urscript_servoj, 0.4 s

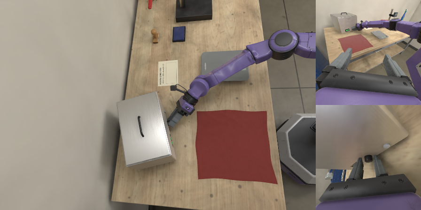R joints 66 66 99 49 143 23 -18, 688 -626 35, 90 1 -43, -33 -61 -72, 33. L joints 124 65 68 143 121 17 -30, 351 -10 251, 17 -93 -32, -98 -16 -8, 94. Torso joints 752. Camera 776 -348 937, -10 -39 -92, -74 64 -19
servoj([1.1566, 1.1581, 1.7351, 0.8578, 2.4917, 0.4061, -0.3101]) # right
rq_move(167) # right
servoj([2.1626, 1.1387, 1.1944, 2.4934, 2.1146, 0.2993, -0.5177]) # left
rq_move(0) # left
set_torso([0.752])

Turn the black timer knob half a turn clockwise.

servoj([1.1615, 1.2154, 1.7179, 0.9387, 2.4827, 0.3805, -0.2711]) # right
servoj([2.1640, 1.1390, 1.1936, 2.4948, 2.1137, 0.2987, -0.5160]) # left
